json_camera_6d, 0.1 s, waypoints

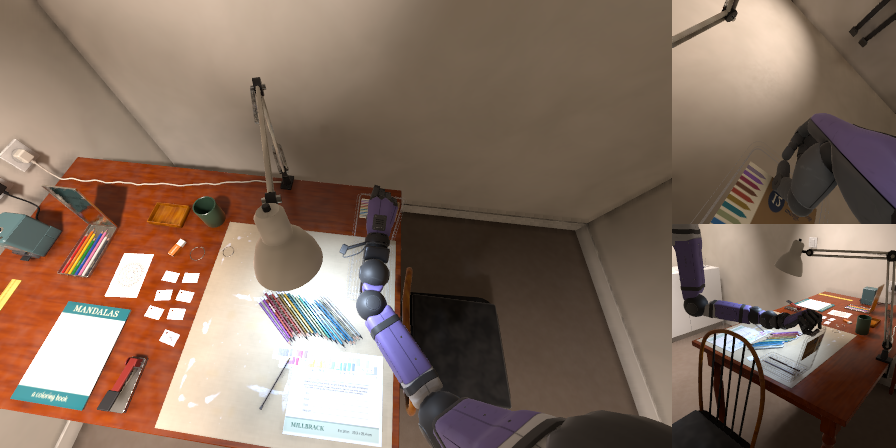R 117 -86 740, 14 -59 80, 5 -80 -60, 0, tips 17 38 104, 19 55 103, 7 34 82, -9 30 74, -18 31 66. Base. Camera 826, 0 -46 -89
{"arm": {"position": [0.117, -0.086, 0.740], "rotation": [-0.989, -0.126, 0.080, 0.054, -0.798, -0.601], "gripper": 0.000, "thumb": [0.017, 0.038, 0.104], "index": [0.019, 0.055, 0.103], "middle": [0.007, 0.034, 0.082], "ring": [-0.009, 0.030, 0.074], "little": [-0.018, 0.031, 0.066]}, "base": [0.000, 0.000, 0.000]}

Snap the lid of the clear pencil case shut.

{"arm": {"position": [0.112, -0.057, 0.720], "rotation": [-0.989, -0.128, 0.077, 0.047, -0.757, -0.651], "gripper": 0.000, "thumb": [0.018, 0.040, 0.103], "index": [0.019, 0.054, 0.103], "middle": [0.007, 0.034, 0.082], "ring": [-0.009, 0.030, 0.073], "little": [-0.016, 0.031, 0.066]}, "base": [0.000, 0.000, 0.000]}
